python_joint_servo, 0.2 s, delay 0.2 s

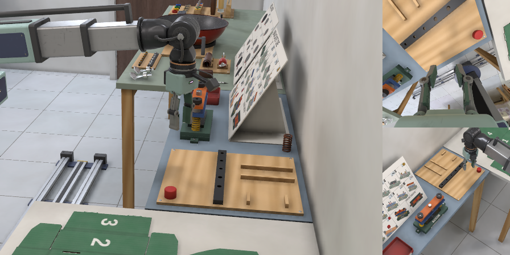R joints 5 97 106 106 0 -97 27, 713 -58 957, 0 1 -100, -52 -85 -1, 43. Torso joints 609. Camera 813 -1337 1487, -5 92 -39, 100 7 4
arm.servo_j([0.091, 1.698, 0.106, 0.106, 0.008, -1.699, 0.463])
arm.gripper.move(0.043)
torso.move(0.609)

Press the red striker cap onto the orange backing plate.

arm.servo_j([0.251, 1.625, 0.109, 0.109, 0.000, -1.630, 0.070])
